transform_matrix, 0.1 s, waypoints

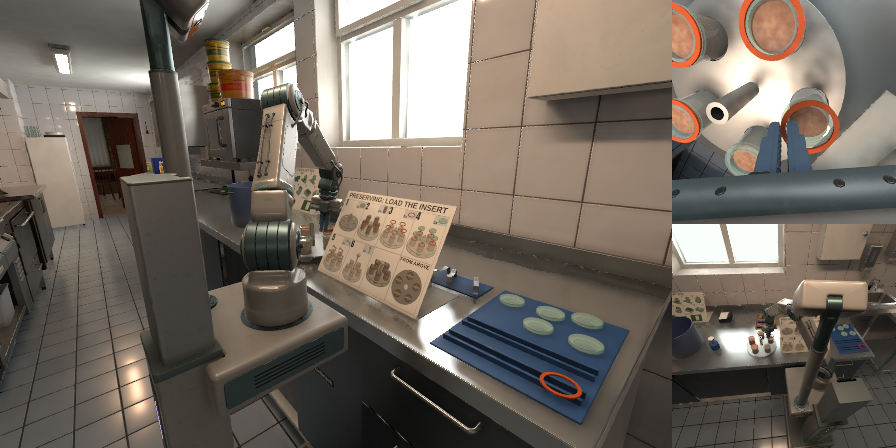R 439 332 114, -10 13 -99, 61 -77 -16, 6. Base. Camera -233 -610 429, 59 76 -25, 79 -62 -3
matrix: 0.783 0.614 -0.097 0.439 0.621 -0.773 0.130 0.332 0.005 -0.162 -0.987 0.114; gripper: 0.006
base: 0.000 0.000 0.000

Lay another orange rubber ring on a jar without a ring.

matrix: 0.783 0.616 -0.085 0.438 0.622 -0.775 0.111 0.335 0.002 -0.140 -0.990 0.107; gripper: 0.005
base: 0.000 0.000 0.001
